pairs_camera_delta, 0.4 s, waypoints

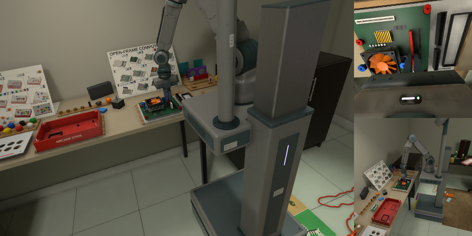R -48 -105 1099, 11 84 53, 94 -26 23, 5. Base. Camera 544, -11 -85 -52

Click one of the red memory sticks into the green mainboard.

position x=+1 y=+11 z=+8 rotation rx=-0.3 ry=+0.0 rz=+0.0 grip=-4 | base forward=+0 left=+0 turn_left=+0.0
